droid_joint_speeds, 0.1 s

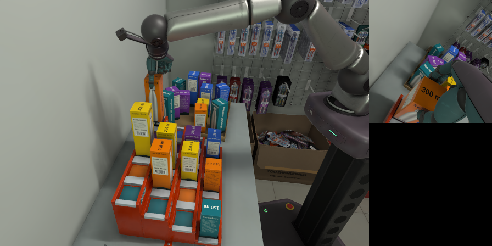R joints 3 53 -8 49 -32 80 109, 687 -195 335, 14 -5 -99, -31 -95 0, 47, tips 15 15 124, 24 77 126, 6 77 125, -10 40 62, -21 39 56. Torso joints 798. Base. Camera 731 596 721, -16 -80 -59, -98 18 1

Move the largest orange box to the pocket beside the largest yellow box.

[0.01, 0.00, -0.01, -0.10, 0.01, 0.08, -0.06, 0.66, 0.000, 0.000, 0.000, 0.000, 0.000, 0.000, 0.000, 0.000, 0.000, 0.000, 0.000, 0.000, -0.006, -0.010, -0.008, 0.000, 0.000, 0.000, 0.00]
